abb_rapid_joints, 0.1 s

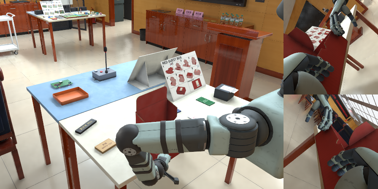R joints 52 51 88 99 9 -9 -128, 432 -72 822, 13 38 -92, 32 86 40, 60, tips 13 3 104, 18 76 106, 4 75 106, -11 75 102. L joints 84 50 22 109 -41 4 -113, 402 156 821, 25 -33 -91, -54 73 -41, 60, tips 12 -3 105, 17 -75 106, 3 -75 105, -11 -76 102. Torso joints 796. Base. Camera -232 752 1629, 73 -52 -45, -57 -82 2
T_ROB_R: MoveAbsJ [51.5,51.2,87.8,99.2,9.3,-8.5,-128.4], vmax, fine, tool0;
T_ROB_R: g_MoveTo 59.6;
T_ROB_R: Set_thumb [12.6,3.1,104.4];
T_ROB_R: Set_index [17.8,75.6,105.6];
T_ROB_R: Set_middle [3.8,75.0,105.7];
T_ROB_R: Set_ring [-10.7,75.4,102.5];
T_ROB_L: MoveAbsJ [84.2,50.4,22.4,108.8,-41.5,3.8,-113.1], vmax, fine, tool0;
T_ROB_L: g_MoveTo 60.0;
T_ROB_L: Set_thumb [12.3,-2.7,104.6];
T_ROB_L: Set_index [17.3,-75.3,105.7];
T_ROB_L: Set_middle [3.5,-75.3,105.1];
T_ROB_L: Set_ring [-10.9,-76.1,102.3];
Set_torso [795.6];
Set_base [0.0,0.0,0.0];

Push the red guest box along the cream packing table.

T_ROB_R: MoveAbsJ [51.8,50.6,87.9,98.2,9.4,-8.8,-128.1], vmax, fine, tool0;
T_ROB_R: g_MoveTo 59.7;
T_ROB_R: Set_thumb [12.6,3.0,104.4];
T_ROB_R: Set_index [17.7,75.2,105.5];
T_ROB_R: Set_middle [3.8,75.2,105.7];
T_ROB_R: Set_ring [-10.6,75.6,102.5];
T_ROB_L: MoveAbsJ [84.3,50.0,22.7,107.9,-41.2,3.5,-112.2], vmax, fine, tool0;
T_ROB_L: g_MoveTo 60.2;
T_ROB_L: Set_thumb [12.5,-2.5,104.5];
T_ROB_L: Set_index [17.2,-74.6,105.7];
T_ROB_L: Set_middle [3.2,-74.5,105.6];
T_ROB_L: Set_ring [-11.0,-76.3,102.3];
